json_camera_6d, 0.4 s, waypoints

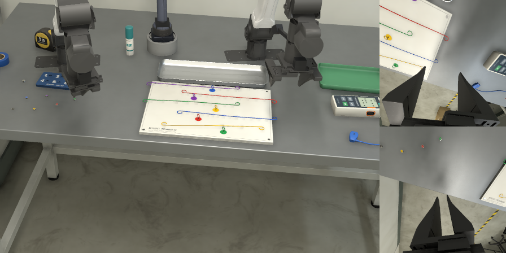R -286 -87 1443, -5 79 62, 91 -23 36, 19. L 255 -118 1511, -6 83 56, 99 -1 12, 75. Camera 1714, 3 -80 -60
{"right": {"position": [-0.286, -0.087, 1.443], "rotation": [-0.419, -0.577, 0.702, 0.907, -0.226, 0.355], "gripper": 0.019}, "left": {"position": [0.255, -0.118, 1.511], "rotation": [-0.105, -0.562, 0.820, 0.993, -0.013, 0.118], "gripper": 0.075}}

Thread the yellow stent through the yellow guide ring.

{"right": {"position": [-0.199, -0.074, 1.451], "rotation": [-0.775, -0.397, 0.491, 0.630, -0.433, 0.644], "gripper": 0.019}, "left": {"position": [0.255, -0.118, 1.511], "rotation": [-0.105, -0.562, 0.820, 0.993, -0.013, 0.118], "gripper": 0.075}}
